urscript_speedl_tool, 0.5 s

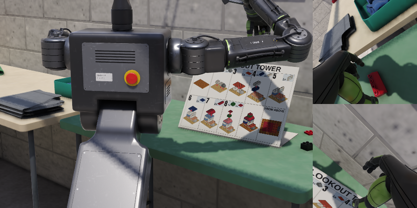R 370 231 1774, 0 100 1, 54 -1 84, 73, tips 15 3 125, 23 91 125, 6 91 125, -10 41 66, -22 39 59. L -195 502 1983, 0 100 0, 80 0 -60, 56, tips 15 1 124, 15 -95 125, 6 -43 74, -10 -40 66, -21 -39 60. Base. Camera 564, 0 25 97, 100 1 0

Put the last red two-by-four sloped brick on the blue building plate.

speedl(in_tool([0.000, 0.000, 0.000, 0.00, 0.00, 0.00]), a=5) # right
rq_move(60) # right
set_thumb([0.000, 0.000, 0.000]) # right
set_index([0.000, 0.000, 0.000]) # right
set_middle([0.000, 0.000, 0.000]) # right
set_ring([0.000, 0.000, 0.000]) # right
set_little([0.000, 0.000, 0.000]) # right
speedl(in_tool([0.001, -0.001, 0.004, 0.00, 0.00, 0.00]), a=5) # left
rq_move(107) # left
set_thumb([0.000, 0.000, 0.000]) # left
set_index([0.000, 0.000, 0.000]) # left
set_middle([0.000, 0.000, 0.000]) # left
set_ring([0.000, 0.000, 0.000]) # left
set_little([0.000, 0.000, 0.000]) # left
set_base([0.000, 0.000, 0.000])
